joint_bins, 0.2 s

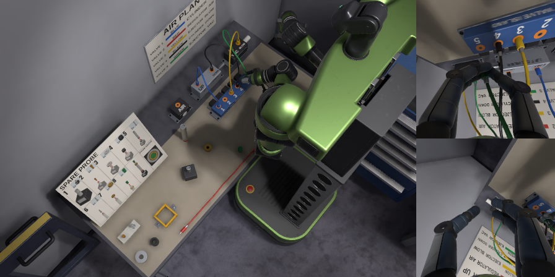R joints -2 -22 136 134 69 57, 421 -313 263, 36 -21 -91, -54 75 -38, 20, tips 0 -19 145, 12 18 147, -12 18 147. L joints -64 5 84 123 100 142, 421 -105 120, 60 -9 -79, 31 94 12, 0, tips 0 10 145, 12 1 143, -12 -13 147. Torso joints 737. Base. Camera -107 697 1862, 25 -25 -94, -75 -66 -2

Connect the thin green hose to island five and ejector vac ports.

125 123 129 118 122 109 40 128 128 128 128 128 128 128 128 128 130 143 106 129 136 127 0 128 125 126 128 131 127 128 131 126 128 128 128 128
